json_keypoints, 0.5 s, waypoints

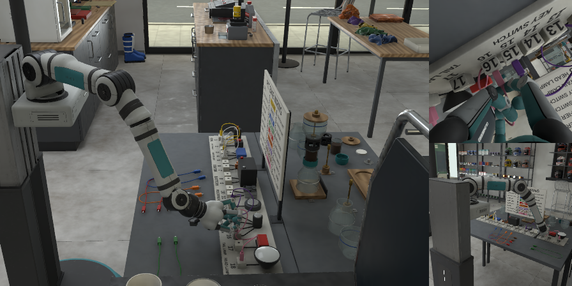R 736 -320 63, 83 17 -54, 52 14 84, 38, tips 0 28 100, 7 10 138, 16 21 108, -16 21 108, -4 8 136. Base. Camera 560 -1636 1022, 6 90 -44, 100 -6 2
{"arm": {"points": [637.1, -340.0, 127.5, 721.1, -323.7, 38.4, 751.4, -315.3, 87.6], "thumb": [0.0, 28.1, 99.6], "index": [6.8, 9.7, 138.3], "middle": [15.7, 21.5, 108.3], "ring": [-16.2, 21.4, 108.4], "little": [-3.9, 7.7, 135.7]}, "base": [0.0, 0.0, 0.000]}

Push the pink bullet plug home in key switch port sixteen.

{"arm": {"points": [632.8, -338.7, 118.6, 715.7, -322.1, 28.6, 746.5, -313.9, 77.4], "thumb": [0.0, 28.0, 100.5], "index": [15.3, 1.6, 138.6], "middle": [15.7, 21.7, 108.7], "ring": [-16.3, 21.9, 108.9], "little": [-12.7, 0.8, 137.7]}, "base": [-0.2, -0.4, 0.000]}
